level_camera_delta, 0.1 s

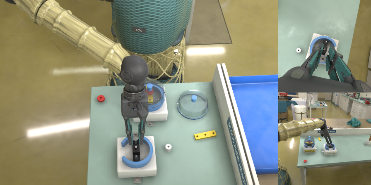R -15 924 528, 2 91 -41, -100 0 -5, 19. Camera 1065, 0 80 61, 100 0 0

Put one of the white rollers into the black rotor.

R500504501500499499482
